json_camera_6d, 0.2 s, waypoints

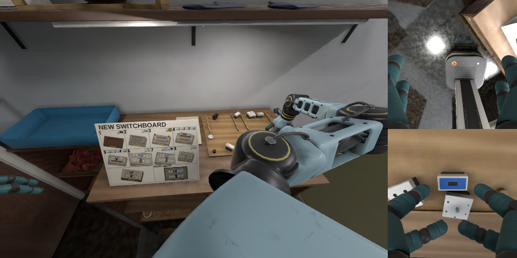R 453 35 726, 0 70 72, 99 -9 8, 51, tips 18 -34 131, 19 33 131, -19 14 109, -19 -13 109. L -467 192 309, 0 70 72, 58 -58 57, 112, tips 19 66 131, 19 -66 131, -19 -66 131, -19 66 131. Base. Head -54 46. Camera 626, 0 -70 -72
{"right": {"position": [0.453, 0.035, 0.726], "rotation": [-0.122, -0.713, 0.691, 0.993, -0.090, 0.082], "gripper": 0.051, "thumb": [0.018, -0.034, 0.131], "index": [0.019, 0.033, 0.131], "middle": [-0.019, 0.014, 0.109], "ring": [-0.019, -0.013, 0.109]}, "left": {"position": [-0.467, 0.192, 0.309], "rotation": [-0.813, -0.417, 0.406, 0.582, -0.583, 0.567], "gripper": 0.112, "thumb": [0.019, 0.066, 0.131], "index": [0.019, -0.066, 0.131], "middle": [-0.019, -0.066, 0.131], "ring": [-0.019, 0.066, 0.131]}, "base": [0.000, 0.000, 0.000], "head": [-0.949, 0.799]}

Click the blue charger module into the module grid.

{"right": {"position": [0.453, 0.043, 0.732], "rotation": [-0.123, -0.713, 0.690, 0.992, -0.092, 0.082], "gripper": 0.052, "thumb": [0.018, -0.034, 0.131], "index": [0.019, 0.034, 0.131], "middle": [-0.019, 0.014, 0.109], "ring": [-0.019, -0.013, 0.109]}, "left": {"position": [-0.467, 0.192, 0.309], "rotation": [-0.813, -0.417, 0.406, 0.582, -0.583, 0.567], "gripper": 0.112, "thumb": [0.019, 0.066, 0.131], "index": [0.019, -0.066, 0.131], "middle": [-0.019, -0.066, 0.131], "ring": [-0.019, 0.066, 0.131]}, "base": [0.000, 0.000, 0.000], "head": [-0.946, 0.799]}
